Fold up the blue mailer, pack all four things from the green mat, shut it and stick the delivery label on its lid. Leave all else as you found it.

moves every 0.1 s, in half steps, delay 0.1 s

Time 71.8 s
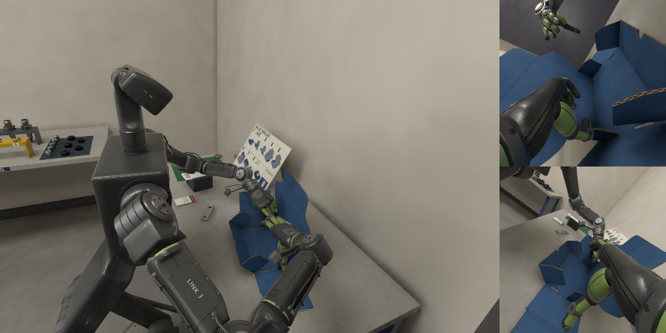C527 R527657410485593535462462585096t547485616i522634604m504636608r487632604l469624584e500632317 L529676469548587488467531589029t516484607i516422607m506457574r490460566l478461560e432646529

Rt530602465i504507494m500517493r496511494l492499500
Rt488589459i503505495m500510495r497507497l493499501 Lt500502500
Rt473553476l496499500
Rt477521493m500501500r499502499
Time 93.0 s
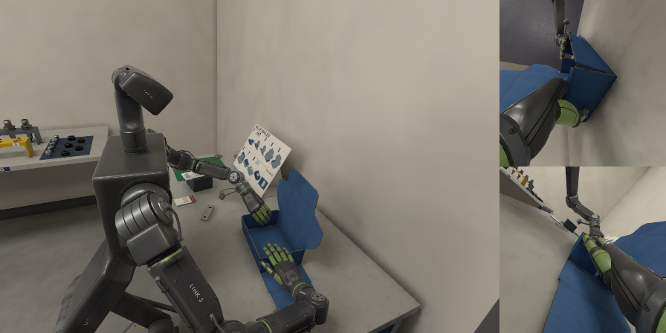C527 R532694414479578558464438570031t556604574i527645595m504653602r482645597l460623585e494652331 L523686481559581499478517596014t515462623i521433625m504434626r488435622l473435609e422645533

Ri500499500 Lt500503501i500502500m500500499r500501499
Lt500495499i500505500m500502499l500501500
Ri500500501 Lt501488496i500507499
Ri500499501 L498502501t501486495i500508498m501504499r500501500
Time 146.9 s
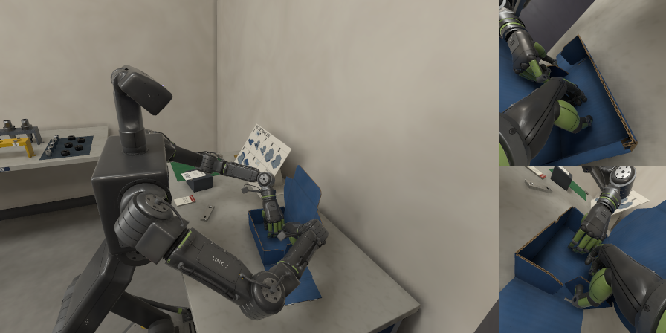C527 R547681439496599516477483596029t516516607i516577608m506544575r490540566l478539560e513637346 L529690468500600499469501595031t515476624i521430626m504430625r488430621l473428609e456640521

R502426450
R505448437498500501500
R507480419 Lt500499500i500498500
R509500406498500501500 Lt500494500i500503500m500502500
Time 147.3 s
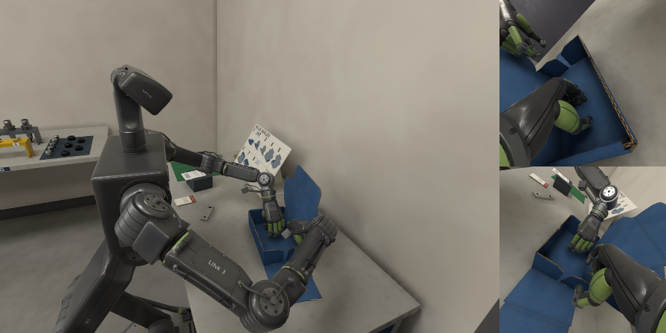C527 R548669425497599515477485596029t516516607i516577608m506544575r490540566l478539560e512631334 L529690468501600499469501595032t515477624i521430625m504430625r488430621l473428609e455640520

R511508405 Lt501487498i500507499m500504499
R509510406497500499500 Lt502480495i500510498m500506498
R509516411 Lt501482496m500504499
R508538427496500500500e479494466 Lt500495499i500505499m500501500
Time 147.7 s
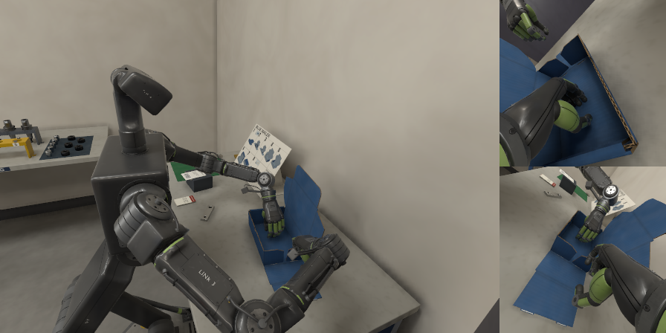C527 R550671405497599514477486596029t516516607i516577608m506544575r490540566l478539560e506630322 L530691467501600499469501595014t516463621i521434624m504434624r488430621l473428609e456640520

R506564448e485506483 Lt498516504i500495502m500495502
R503582470 Li500494502
R501586484497500499500 Li500493503m500494502
R500564496 Lt500510502i500494502
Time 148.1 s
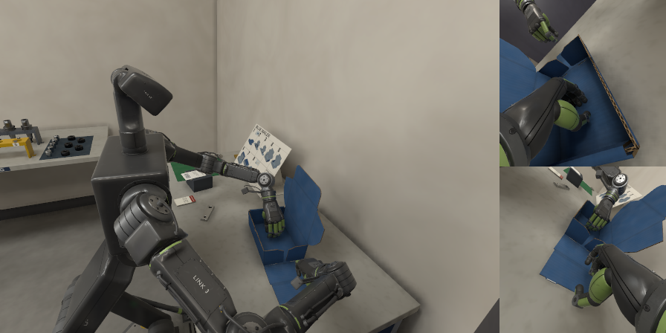C527 R551688394497599512477488596029t516516607i516577608m506544575r490540566l478539560e503633321 L530690467501600498469502595023t515470623i521432625m504432625r488430621l473428609e455640520

R500540500 Lt500510502i500494502m500496501
R500526500 Lt500509501
R499522503 Lt500510501i500494501
R497514508 Li500493501
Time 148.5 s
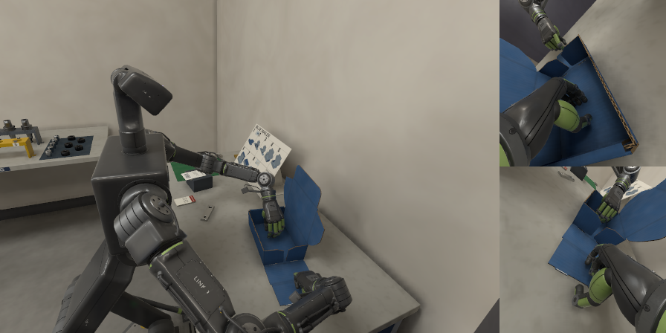C527 R552695394497599512477488597029t516516607i516577608m506544575r490540566l478539560e502637323 L530690467501600498469502595029t515474624i521432625m504429625r488430621l473428609e455640520

R495504513 Lt500508501
R493502517 Li500492501
R493502517 Lt499507502
R495502516
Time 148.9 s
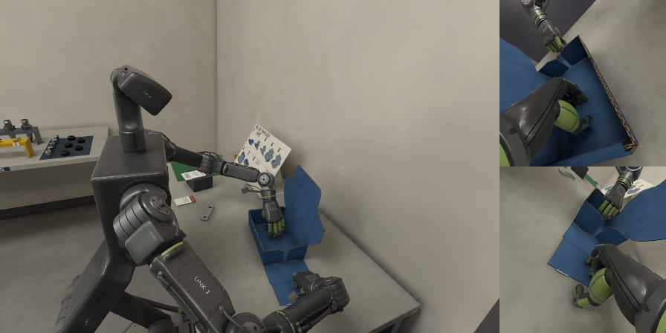C527 R551696396497599511477488597029t516516607i516577608m506544575r490540566l478539560e503637324 L530690467501600499469501595031t515476624i521432625m504429625r488430621l473428609e456640520

R495502516
Li500494501m501500500
R495502509
hold
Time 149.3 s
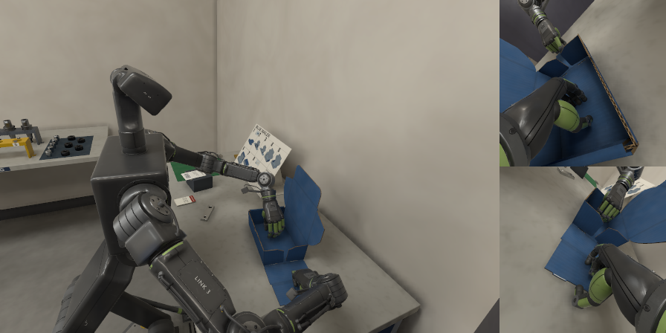C527 R551696397498599511477489597030t516515607i516577608m506544575r490540566l478539560e503637325 L530690467501600500469500595032t515476625i521430625m505429625r488430621l473428609e456640520

Lm500501500
R496502506503498501500 Lm499501500
R498494505508498503500
R498484505513498505500t500502500
R500474504519500506500 Lt499508501
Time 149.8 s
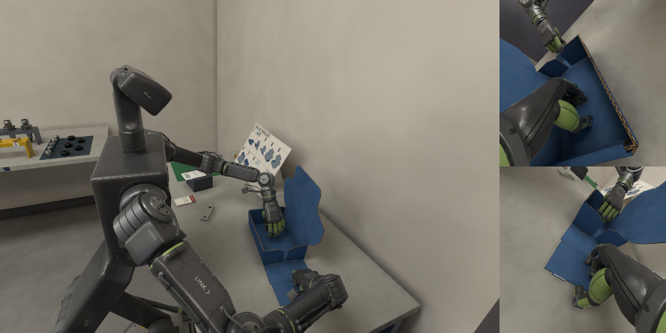C527 R551695398497599514476485596031t516515607i516577608m506544575r490540566l478539560e503638324 L530690467501600500469500595031t515476625i521430625m504430625r488430621l473428609e456640520

R498470505523500506500 Li500495501
R499468507525500505500t500503499
R497466508528500506500t499503498
R496468511528500506500
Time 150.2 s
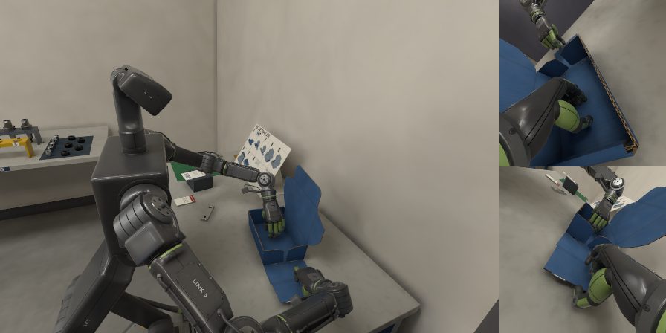C527 R551689398493595530478469592031t517515608i516577608m506544575r490540566l478539560e501639323 L530690467501600500469500595031t515477625i521430625m504430625r488430621l473428609e456640520

R495470513528498506500 Lt498507500
R495470516528498506500e497508504
R495470516526500507500
R495472516529500508500
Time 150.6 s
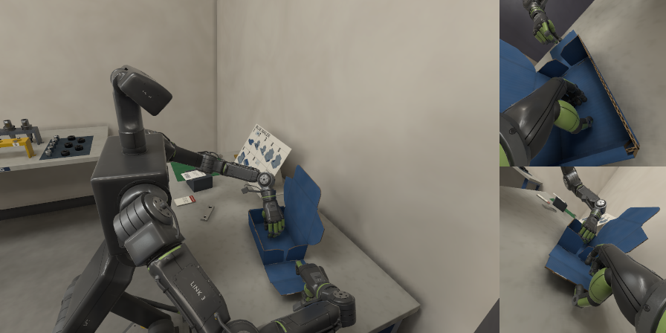C527 R551683400489587548479450584029t516517607i516577608m506544575r490540566l478539560e500641323 L530690467501600499469501595034t515479624i521430625m504430625r488430621l473428609e456640520

R493476521526500507500 Lt499503500
R488484544513500503500 Lt499502501
R481488565497498499500 Lt499501501
R480474568490498498500
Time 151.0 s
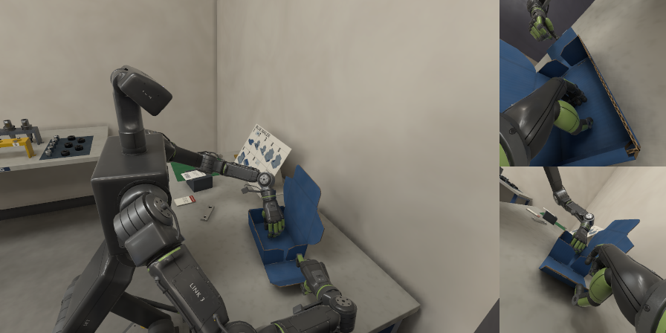C527 R548678408486580558480441578028t516517606i516577608m506544575r490540566l478539560e500644326 L530690468501600499468501595034t514479625i521430625m504430625r488430621l473428609e455640521

R485452559487500497500 Lt500501500
R485446559485500496500t500499500 Lt500501500
R483452564482500495500e529470513
R481462570479500495500 Lt500499500
